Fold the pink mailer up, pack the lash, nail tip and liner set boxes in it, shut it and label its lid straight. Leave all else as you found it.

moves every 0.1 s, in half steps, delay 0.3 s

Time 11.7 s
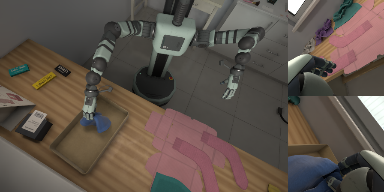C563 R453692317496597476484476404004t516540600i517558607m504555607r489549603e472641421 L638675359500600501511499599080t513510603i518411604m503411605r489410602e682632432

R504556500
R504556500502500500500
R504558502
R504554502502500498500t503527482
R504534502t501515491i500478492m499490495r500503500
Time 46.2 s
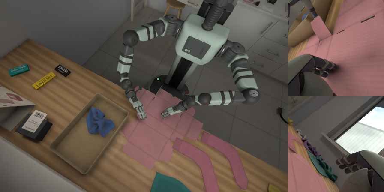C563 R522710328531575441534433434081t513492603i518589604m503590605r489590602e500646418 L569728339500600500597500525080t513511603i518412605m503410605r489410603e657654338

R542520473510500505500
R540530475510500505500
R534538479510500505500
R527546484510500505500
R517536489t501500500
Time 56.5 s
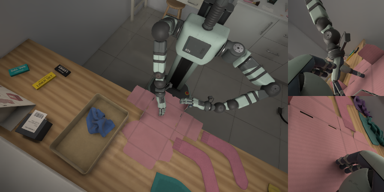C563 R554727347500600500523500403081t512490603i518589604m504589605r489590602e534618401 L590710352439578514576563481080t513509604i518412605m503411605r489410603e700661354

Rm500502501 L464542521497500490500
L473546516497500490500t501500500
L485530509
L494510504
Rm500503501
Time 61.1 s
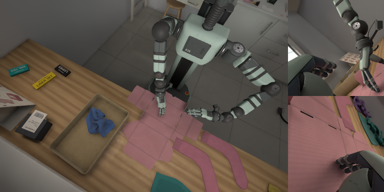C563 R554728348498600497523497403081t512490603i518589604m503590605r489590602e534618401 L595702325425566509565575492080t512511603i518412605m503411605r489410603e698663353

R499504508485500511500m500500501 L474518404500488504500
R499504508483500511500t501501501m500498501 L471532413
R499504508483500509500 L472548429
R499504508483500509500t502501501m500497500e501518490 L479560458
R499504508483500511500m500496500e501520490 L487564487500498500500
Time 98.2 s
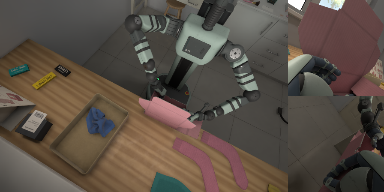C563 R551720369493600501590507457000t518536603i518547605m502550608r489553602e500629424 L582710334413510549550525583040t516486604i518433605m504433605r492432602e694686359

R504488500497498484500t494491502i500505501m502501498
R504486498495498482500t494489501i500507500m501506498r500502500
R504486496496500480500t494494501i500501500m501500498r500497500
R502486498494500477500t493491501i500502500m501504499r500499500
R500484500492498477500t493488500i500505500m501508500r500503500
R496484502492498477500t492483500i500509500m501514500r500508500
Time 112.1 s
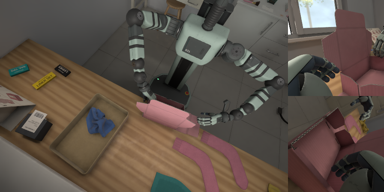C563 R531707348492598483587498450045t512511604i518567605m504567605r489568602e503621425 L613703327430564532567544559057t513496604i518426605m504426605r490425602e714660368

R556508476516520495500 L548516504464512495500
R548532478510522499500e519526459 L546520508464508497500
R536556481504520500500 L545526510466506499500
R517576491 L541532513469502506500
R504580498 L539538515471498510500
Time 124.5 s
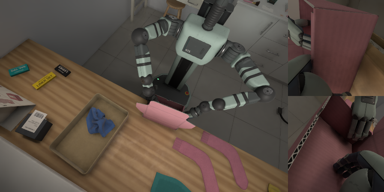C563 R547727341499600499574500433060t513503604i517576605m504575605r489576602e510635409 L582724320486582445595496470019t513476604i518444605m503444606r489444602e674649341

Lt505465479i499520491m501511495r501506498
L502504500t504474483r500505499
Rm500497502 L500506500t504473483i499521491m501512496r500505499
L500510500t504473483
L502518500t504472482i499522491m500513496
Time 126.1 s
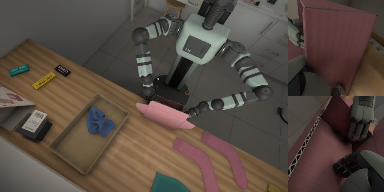C563 R547727341499600499574500432061t513503604i517576605m503576605r489576602e510636408 L582725320485581444596498471003t511466601i515451603m504449604r489448601e673651341

R490440505504492502500t500505500i500494500m500495500r500495500 L500510500
R486410505502488502500t500505500i500495500m500495500r500495500
R481406507500484502500t499500500i500499500m500499500e498448528 Lt506470481m500510496r501503500
R475420506498482504500t500511499i500494500m500496500r500497500 L500512500
R461452505491480507500t500501500i500499500m500499500 Lt506471482i502518492
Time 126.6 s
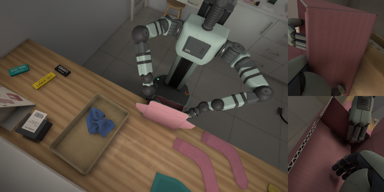C563 R545719342498600502576503435048t513509604i517569605m504569605r489570602e510627412 L581725320485582444595497470003t512466602i515451603m504449604r489448601e673650341

R449484506483478513500t500504500i500497500m500498500
R445506506479478514500t500498500i500501500 Lt506472483m500509496r500504499
R448516504479478516500t500499500 Li501517492
R460528501479484514500 Lt505473484i500517493
R476538500479490510500 Li500516493
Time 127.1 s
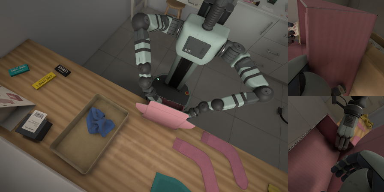C563 R536705344491599492587504450039t513514604i517565605m504566605r489567602e508620418 L581725320485582444595497470003t512466602i516451604m504449604r490448601e673650341

R488546499481496509500 Lt505474485
R494548496483500507500
R498548494483500507500
R498546494483500507500 Lt504475486m501508496
R498528498490500503500 Li497515493
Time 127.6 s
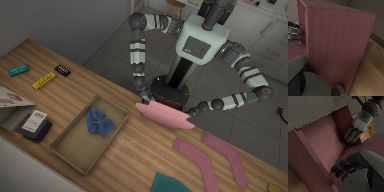C563 R528714343482594472591505459040t513513604i517566605m504566605r489567602e505625419 L581725320485582444595497470003t512466602i519451604m503449604r489449602e673650341

R500510500
Lt505475486m500507497
Rt500501500i500498500m500498500r500498500 Lt505474485i498516493m500508497
Rt500505500i500495500m500495500r500495500
Rt500508500i500492500m500492500r500492500 Lt505473484r501504499
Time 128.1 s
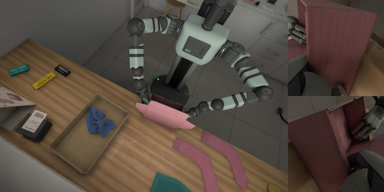C563 R527722342479591464591505458040t513513604i517566605m504566605r489567602e504629418 L581725320485581444595497470004t512467602i518451604m503450604r490449602e673650341

Rt500511500i500490500m500490500r500490500
Rt500511500i500489500m500489500r500489500
Rt500510500i500490500m500495500r500490500
Rt500503500i500495500m500495500r500495500
Rt500503500i500497500m500496500r500496500 Lt506474485i500516493
Rt500503499i500497499m500498499
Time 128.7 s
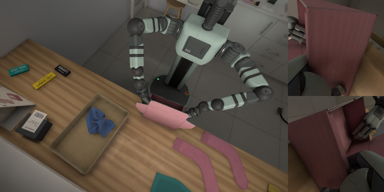C563 R527722342479591464591505458016t513525604i517553605m504553605r489554602e504629418 L581725320485582444595497470004t512466602i516451604m503449604r490449602e673650341

Rt502519493i500488496m500495498
Rt504532483i499481491m500491495r500495500
Rt504532482i499481491m500490496r501494498
Rt504529484r501494497
Rt503526487i497484493m500493497r501493497
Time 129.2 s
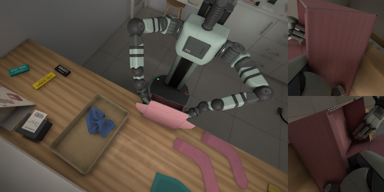C563 R527722342479591464591505458006t513531604i518548605m504549605r489550602e504629418 L581725320485582444595497470004t511466602i515451604m503449604r490449602e673650341

Rt503522489i498486494m500494497r500495498
R500498502t502516493i499490496m501496498r500497499 L502508500
R500484500t501512496i500493497m501498499e495496508 L500494500i502515494m501509496r500505498
R500470500t501509497i501495498m501499499r501498499 L500476500e506490502
R500458504t501507498m500499500 L498460502e506486502
R499454510498504500500i500496499 L498450506500502502500
R500450522500508500500t501511496i499493498m500498499 L493446509500506500500t505475486i500516493
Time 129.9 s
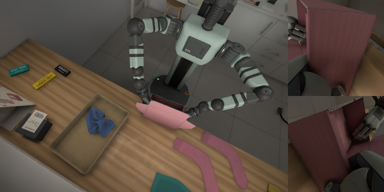C563 R527720341479591464591505459005t513530604i517547605m504549605r489549602e504627419 L581724320486582445595496469004t512466602i516450604m503449604r490449602e674649341

R499448532500512500500t502514495i499492497m500497499 L489444511500510500500
R498444544500516500500 L483440515500516500500
R498438552500520500500m500497499 L478436518500518500500t504476487m501508497r500504499
R498434554500520500500 L478432520500520500500
R498438552500518500500 L480438518500518500500
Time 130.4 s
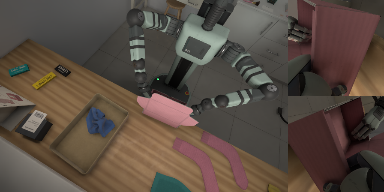C563 R527707346477591465588504452006t513530604i517547605m504549605r490549602e503617429 L579711321482582446593496464004t513467602i518451604m504450604r490449601e675641342

R499462534502512500500 L487462511500512500500
L496486504t503477488i498515493m500506497
R500500500
Lt503478489i499514494
Lt504477488i501513495
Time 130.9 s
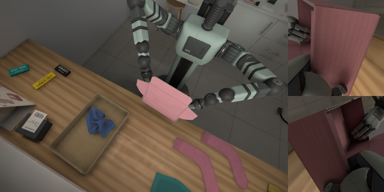C563 R526694358472591469580504440005t513530604i517547605m504549605r490549602e503609442 L575697326474582449587496450004t513467602i518451604m505450605r490449602e673635343

Lt505474487i501516494m500510497r501505498
R500496504 L504498504t505474486i500517493
R500496504 L504496504
Lt504475487i502515494m499509496r500504498
R500500504 Lt504478490i503512496
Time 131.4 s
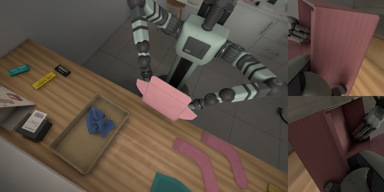C563 R526694358472591469580505440005t513530604i517548605m504549605r490549602e503609442 L575697325474582449587496450004t512467602i515450604m505450605r490449602e673635343

R500500504 Lt504480491i503511496m500507496r500503499
Lt504482493r500503499
Lt503485494i501510496m501507497r500502499
Rt501512496r500497499 Lt502487495m500506498 B500496501
B501489501
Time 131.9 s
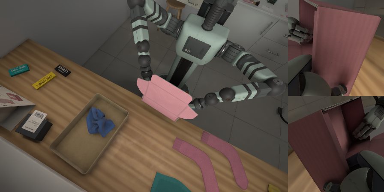C563 R526693358472591469580505440005t513531604i517548605m504549605r490549602e503609442 L575697326474582449587496450004t512467603i516450605m504449605r490449602e673634343

Lt502488495i499509497 B502482502
Lt502487494i499510496 B502475502
B503468503
Rt502511496 B504462504
Lt502483493i500511496m500508497 B504457505
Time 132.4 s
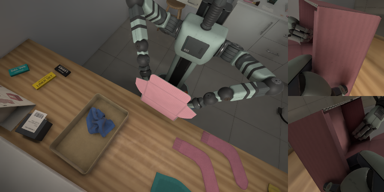C563 R522693359472591469581505441005t513531604i517548605m504549605r489549602e497609444 L571697327474582449587496451005t513467603i517450605m504449605r489449601e667634346

Rt501510497i500493498 Lt503480491i501513495m500508496 B505451505
Lt503479490m500509496 B505445505
L500500502i500514495 B506441506
Rm500498500 Lt503481491 B506438506
Rt501508498i499494498 Lt503482492 B506434506
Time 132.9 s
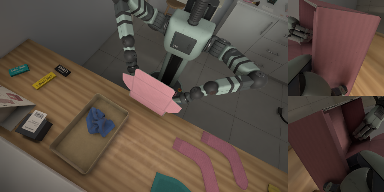C563 R502693366472591469581505442006t513530604i517548605m504549605r489549602e474609451 L551697335475582448588496452004t512467603i517450605m504449605r489449601e646634356

Rt501506498m500499500 Lt503483493i501511496 B506431507
Rt501504498i500495498r500498499 Lt502485494i501510496m501508497 B507430508
Rt501503499i500496499 Lt502487495i501509497m501507497r501501500 B507429507
Rt500502500i500497499m500500499r500499499 Lt502488495 B507428507
Rt500504499i500496499m500499500 Lt502489496m500506498 B507428507
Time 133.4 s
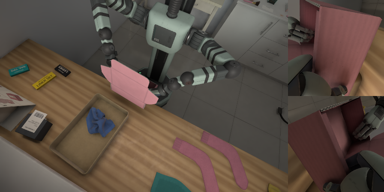C563 R471693377473591468583505444006t513530604i517548606m504549606r489549602e441609461 L521697347476582448589496454004t512467603i516450605m503450605r489449601e616634370

Rt500506498i500495498m500498499 Lt501489496i500509497 B507429507
Rt501505498 B507431507
Rt500503499i499496498m500499499r500499500 Lt501489496i500508497 B507434507
Lt501490496 B506437507
Rt501508498i499493498m500498499r500498499 B506440506
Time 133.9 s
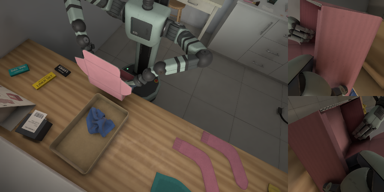C563 R437694387474591467584505446007t513530604i518548606m503550605r489550602e404609470 L488697358478582447590496457005t513467603i517450605m504449606r490448602e582634384

Rt502513496i500491497m500496499r501497499 Lm500505498 B506444505
Rt502515494i500489496m500495498r501496499 B505450505
Rt502513495r501497499 Lt501488495i500509496m500506497 B504455505
Rt501511497i499491497m500496499 Lt501487495 B503461504
Rt501508497i499492497 B503467503
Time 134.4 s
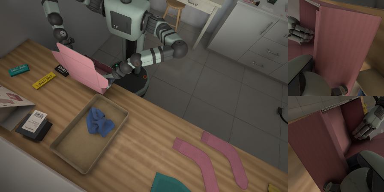C563 R408694395475591467585505448006t513531604i518548606m503550605r489550602e375609477 L459697367479582447591496459005t513468603i517450605m504449606r490448602e554634394

Lt502484493i500511496m500507497 B503474503
Rt500506498i500494498m500498499r500499500 Lt502481491i500513495m500508496r500502499 B502481502
Rt500504499i500495499 Lm500509496 B501488501
Rt500503499 Li499514494
Ri500495498r500498499
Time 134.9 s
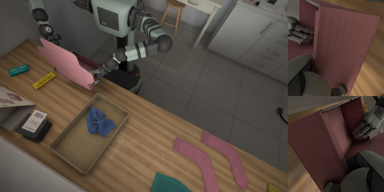C563 R392694399476591466586504450006t513530604i517548605m503549605r490549602e359609480 L443697372480582446592496460005t513467603i517450605m504449605r490448602e539634400

Rt500502499i500496498m500499499r500499499 Lt502482492i499513495
Rt500502500i500497499m500499500 Lt502483493i500512496m500508497r500501500
Rt501503499i499496499 Lt502484493
Rt501508498i499494498m501497499
Rt501509497i499492497 Lt502486494i500511496
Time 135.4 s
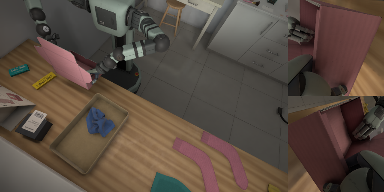C563 R391693399475591466586505450007t513529604i518548605m503549605r490550602e358609480 L442697372480582446592496460004t512467603i516450605m504450605r490449601e538634400

Rt500506499i500494498 Lt502488495i500510496m501507497
Rt500504499 Lt502489496i500509497
Rm500498499 Lt501490496m500506497r500501500
R500500502t500503499i499495499m500499500r499500500 L500500502i500508497m500506498
R502520502t500502500i499496499 L502520502
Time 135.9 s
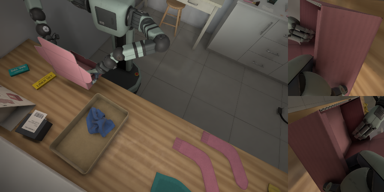C563 R390693399475591467586505449006t513530604i518548606m504549605r490550602e358609480 L442697372480582446592496460005t513467603i517450605m504449605r490448602e538634400

R504542502i500497499 L506544500t501488496i500509497
R506554502t500501500r501500500 L506556498t502486494m500506497
R506556500t500501499 L506556498i500510496
R504556502i500497499 L506556500t502487495i500509496
R504554502 L508556503
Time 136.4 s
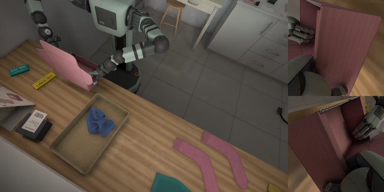C563 R391701399475591467586505449007t513529605i518549606m504550606r489550602e357612476 L442704372480582446592496460005t513468603i517450605m504450605r490448602e538638399

R504550502i499498499r500501500 L506550502t502486494i499510496
R504546502t500503500i499497499 L506544500t502484493i499511496m500507497r500502500e498530496
R502538502t501505499i499495498m500498499 L504536500t502483493i499512496e496528496
R500530502t501507498i500494498m500497498 L502530502t502482492m500508497
R500524502t500504499m500497499 L500524502r500503499
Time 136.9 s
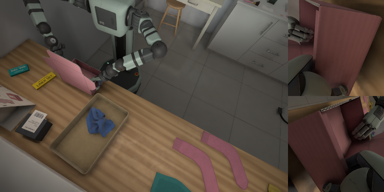C563 R392715399475591467586505449008t513529604i517549606m504550606r490551602e356620469 L444718372480582446592496460005t513467603i517450605m504450605r490449602e537646397

R500522502t500503499i500496499m500498499 L502522502t502486494i500509496m500506497r500502499
R500514502t500501500i500499500m500499500 L502514500t501495498i500503499m500502499r500501500
R498504504t500499500i499500500m500501500 Lt501500500i500499500m500499500r500499500
R498500504i500501500r500501500 Lt501501500
R498500502498500500500t500499500i500501500m500501500r500502500 Li500499500m500499500r500499500
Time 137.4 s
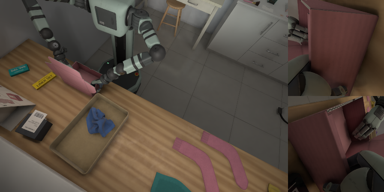C563 R392722399475591467586505449007t513530604i518549606m504550605r490551602e356624466 L444724372479582446592497460005t512468603i516450605m503450605r490449602e536649397

R498496504t500498500i500501500m500501500r500502500 Lt500501500i500499500m500499500r500499500
R498492506t500497500i500502500m500503500r500503500 L504498502500498500500t500503500i500498500m500497500r500497500
R501482508t500494500i500507499m500506499r500506500 L505490506t500508501i500493500m500493500r500493500
R505468512502502500500t500491500i500510498m500510499r500509500 L507480509t500512501i501489500m500489499r500491500
R505452518507506493500t500489500i500513498m500511499r500511500e496476530 L509468513502500500500t500514501i502485499m500489499r500490500
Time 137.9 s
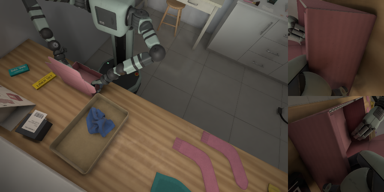C563 R392721399475591466586504449013t513528604i517552606m504553606r490554602e355624467 L444725372480582446592497461010t512470603i516447605m503447606r490446603e536649397

R504444524514510481500t500488500i500511500m500511500r500512500 L511460515506498498500t500513501i501489500m500491500r500490500
R504440526518514475500t500490500 L509456515516496497500t500509500i501494500
R502444524520514474500t500494500m500503500 L507454515526494496500
R501464514513510483500r500501500 L509456511533492495500i500501500
R502486506r500499500 L511456511535492493500t500502500i500501500
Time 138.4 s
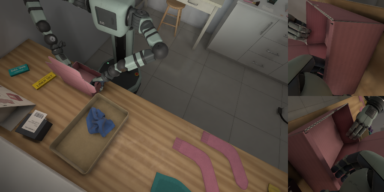C563 R393709404484595475583499444041t513514605i518567605m504567605r490568602e354617476 L446717375482585451592498462041t512486605i517432605m503433605r490433603e539644399

L511456513535492493500
L511458513533492495500
R500498502 L507472511522494496500
hold
hold
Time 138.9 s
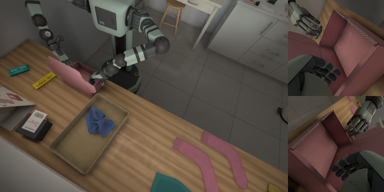C563 R393705406490598482580497440044t513511605i518568605m504568605r490569602e353616479 L449706379490597478595503469044t512489604i518433605m503433605r490432602e539637400

hold
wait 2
R502500500 L500502500e498512496
Le496512496
hold
R500500500500500498500
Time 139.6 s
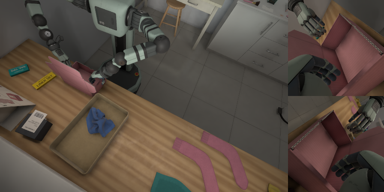C563 R393705406490598481580497440044t513511605i518568605m504568605r490569602e353616479 L450705379491598482596503471044t512489604i518433605m503433605r490432602e539637400

hold
R500498502500502500500t500499500i500501500m500501500r500501500 L502498502
R487496509500512500500t500495500i500505500m500505500r500504500 L522494500504490500500
R475496514502524498500t500492500i500508500m500508500r500508500 L544488498510478499500
R468496518502530496500t500489500i500511500m500511500r500510500 L556486499514472497500
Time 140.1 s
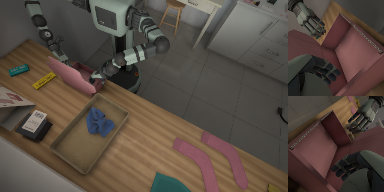C563 R393705406491598482580496440044t513511605i518568605m504568605r490569602e353616479 L450705379491598482596503471044t512489604i518433605m503433605r490432602e539637400

R464496519502532496500r500508500 L558486499514470497500
R464496517502532496500 L558486499514470495500
R464496517502530496500 L556486499514470495500
R464494517502530496500 L556488499514472497500
R464496519502532496500e492506529 L556488499512472497500
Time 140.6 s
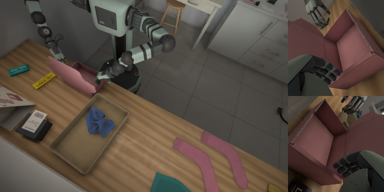C563 R386704410490598486563495423066t512500605i518579605m504579605r490579602e350616487 L462702378496599490600503492044t512489604i518433605m503433605r490432602e550637405

R464496517502532498500e492506525 L536490499508482497500
R464496517504532498500 L514496501
R463496517504534496500
R463496517502534496500 L500500500500500500500
R467494515502534496500
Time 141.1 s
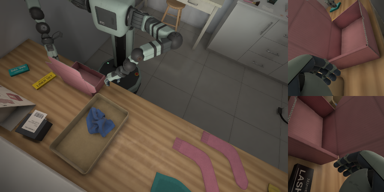C563 R376703414490599491538495408068t512499604i518579605m504580605r490580602e348617495 L474700378500600500599500514044t512489604i518433605m503433605r490432602e558637411

R473496514502536496500 L500498502
R481496511502534496500
R487496507502532496500
R494496502502530496500
R500498498500530496500
